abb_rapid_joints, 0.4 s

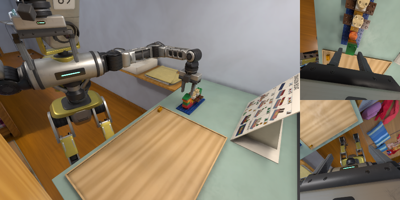R joints 158 20 -106 95 -27 98 -110, 271 -44 409, 0 0 -100, 0 -100 0, 110. L joints 89 99 -81 98 91 -98 -76, 309 542 134, 0 0 -100, 97 25 0, 46. Torso joints 306. Base. Camera 793 -50 563, -69 47 -56, 56 83 1
T_ROB_R: MoveAbsJ [157.7,20.2,-105.7,94.8,-27.1,97.5,-110.4], vmax, fine, tool0;
T_ROB_R: g_MoveTo 110.0;
T_ROB_L: MoveAbsJ [88.9,98.7,-80.9,98.1,91.2,-98.0,-75.8], vmax, fine, tool0;
T_ROB_L: g_MoveTo 46.4;
Set_torso [306.0];
Set_base [0.0,0.0,0.0];

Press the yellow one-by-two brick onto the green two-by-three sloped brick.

T_ROB_L: MoveAbsJ [88.1,103.5,-80.4,112.1,93.6,-97.2,-84.8], vmax, fine, tool0;
Set_base [-0.2,-0.1,0.0];
